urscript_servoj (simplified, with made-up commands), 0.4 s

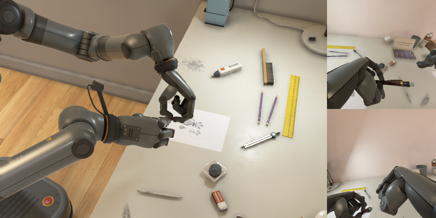R joints 70 29 -50 78 -128 38 -103, 651 184 225, 11 80 -59, 98 1 19, 0, tips 23 44 81, 24 48 124, 6 44 75, -13 40 67. L joints 25 44 -2 109 56 -84 69, 626 265 144, 6 -67 -74, -88 -39 28, 0, tips 14 -36 107, 24 -53 109, 6 -45 64, -14 -43 57. Torso joints 496. Camera 985 -369 959, -36 59 -73, 85 53 1
right: servoj([1.2278, 0.5059, -0.8664, 1.3698, -2.2327, 0.6560, -1.7956])
right: rq_move(255)
right: set_thumb([0.023, 0.044, 0.081])
right: set_index([0.024, 0.048, 0.124])
right: set_middle([0.006, 0.044, 0.075])
right: set_ring([-0.013, 0.040, 0.067])
left: servoj([0.4364, 0.7685, -0.0282, 1.8965, 0.9688, -1.4699, 1.1974])
left: rq_move(255)
left: set_thumb([0.014, -0.036, 0.107])
left: set_index([0.024, -0.053, 0.109])
left: set_middle([0.006, -0.045, 0.064])
left: set_ring([-0.014, -0.043, 0.057])
set_torso([0.496])

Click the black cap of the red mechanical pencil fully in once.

right: servoj([1.2438, 0.5161, -0.8889, 1.3706, -2.2253, 0.6470, -1.7762])
right: set_index([0.024, 0.047, 0.124])
left: set_thumb([0.021, -0.052, 0.099])
left: set_index([0.023, -0.036, 0.096])
left: set_middle([0.006, -0.045, 0.063])
left: set_ring([-0.013, -0.042, 0.058])
